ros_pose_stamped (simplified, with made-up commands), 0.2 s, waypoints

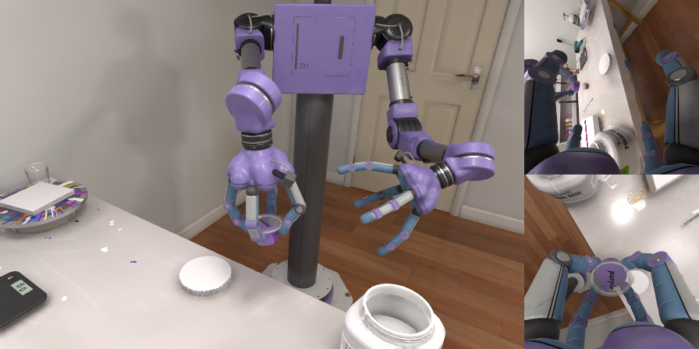R 783 -186 218, 6 9 -99, -25 -96 -10, 55, tips 0 -38 176, 36 0 175, 0 37 176, -36 0 176. L 661 55 192, 2 -87 -49, -91 18 -36, 195, tips 0 110 179, 110 0 179, 0 -110 179, -110 0 179. Camera 1407 -180 637, -90 -2 -43, -2 100 1
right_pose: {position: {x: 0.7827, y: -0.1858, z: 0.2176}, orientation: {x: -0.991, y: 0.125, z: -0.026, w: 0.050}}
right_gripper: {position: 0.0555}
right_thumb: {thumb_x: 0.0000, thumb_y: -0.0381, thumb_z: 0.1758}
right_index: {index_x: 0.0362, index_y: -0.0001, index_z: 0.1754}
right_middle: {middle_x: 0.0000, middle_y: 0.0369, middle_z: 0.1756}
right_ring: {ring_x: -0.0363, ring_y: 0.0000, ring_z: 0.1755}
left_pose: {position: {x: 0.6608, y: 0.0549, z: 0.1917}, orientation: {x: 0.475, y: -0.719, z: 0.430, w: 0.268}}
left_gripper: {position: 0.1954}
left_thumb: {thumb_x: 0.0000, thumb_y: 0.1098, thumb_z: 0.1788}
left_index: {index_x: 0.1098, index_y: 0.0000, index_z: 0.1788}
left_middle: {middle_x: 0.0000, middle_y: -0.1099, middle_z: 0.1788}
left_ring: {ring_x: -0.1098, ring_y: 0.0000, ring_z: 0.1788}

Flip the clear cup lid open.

right_pose: {position: {x: 0.7980, y: -0.1389, z: 0.2246}, orientation: {x: -0.984, y: 0.164, z: -0.030, w: 0.058}}
right_gripper: {position: 0.0405}
right_thumb: {thumb_x: 0.0000, thumb_y: -0.0209, thumb_z: 0.1680}
right_index: {index_x: 0.0096, index_y: 0.0007, index_z: 0.1625}
right_middle: {middle_x: 0.0000, middle_y: 0.0099, middle_z: 0.1626}
right_ring: {ring_x: -0.0103, ring_y: 0.0008, ring_z: 0.1635}
left_pose: {position: {x: 0.6708, y: 0.0313, z: 0.1877}, orientation: {x: 0.477, y: -0.719, z: 0.430, w: 0.266}}
